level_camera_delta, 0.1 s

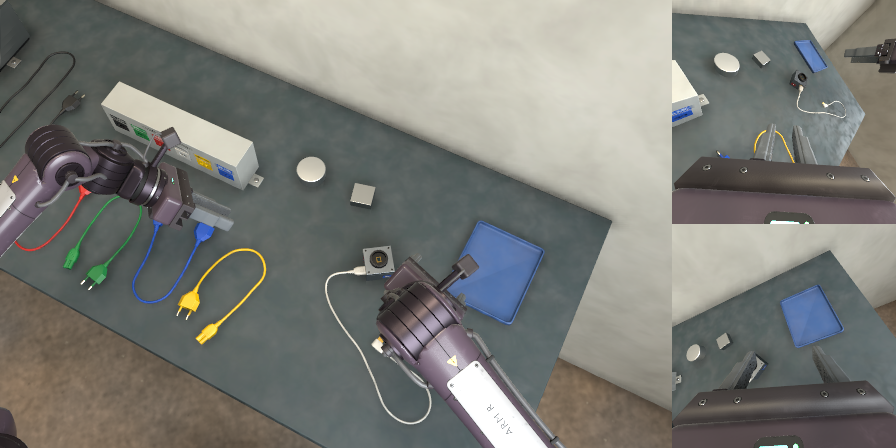R 130 1007 380, 28 78 56, 73 21 -66, 80. L -212 1022 500, 75 65 -9, 28 -45 -85, 24. Camera 1160, -2 90 43, 100 3 0

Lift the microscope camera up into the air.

R482511520495518504500 L511498495492495502500
